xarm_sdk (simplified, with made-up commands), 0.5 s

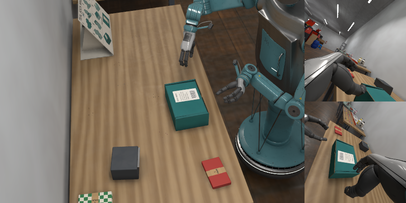R 530 -126 957, 0 0 -100, 74 67 0, 57, tips 15 11 124, 22 83 125, 4 83 125. L 469 119 906, 98 6 -17, 0 -94 -33, 57, tips 15 -11 124, 21 -83 126, 4 -83 125. Base. Camera 1107 1190 2119, -19 -68 -71, -94 34 -7
right.set_servo_cartesian([530.2, -126.4, 956.9, 179.9, 0.1, 132.3])
right.set_gripper_position(509)
right.move_thumb(14.6, 10.8, 123.8)
right.move_index(21.5, 83.3, 125.1)
right.move_middle(4.0, 83.1, 125.1)
left.set_servo_cartesian([468.6, 118.7, 905.8, -117.6, -68.1, -60.8])
left.set_gripper_position(508)
left.move_thumb(15.2, -10.6, 124.2)
left.move_index(20.9, -83.0, 125.5)
left.move_middle(4.3, -82.8, 125.2)
base.move(0.0, 0.0, 0.0)

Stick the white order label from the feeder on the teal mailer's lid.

finish()
